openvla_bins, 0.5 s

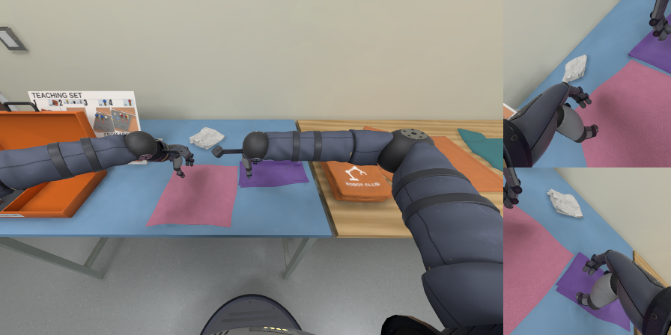R -13 7 630, 0 69 72, -11 -72 69, 44, tips 15 17 124, 24 76 126, 7 77 125, -10 40 66, -21 39 59. L -248 5 632, 0 68 73, -15 72 -68, 44, tips 14 -17 124, 24 -76 125, 6 -76 125, -10 -40 66, -21 -39 59. Base. Head -3 46. Camera 532, 0 -70 -72

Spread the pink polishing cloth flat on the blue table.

102 141 115 128 128 128 123 128 128 128 128 129 128 128 129 128 128 128 128 128 128 128 101 140 116 128 128 128 124 128 128 128 128 127 128 128 127 128 128 128 128 128 128 128 128 128 128 128 128
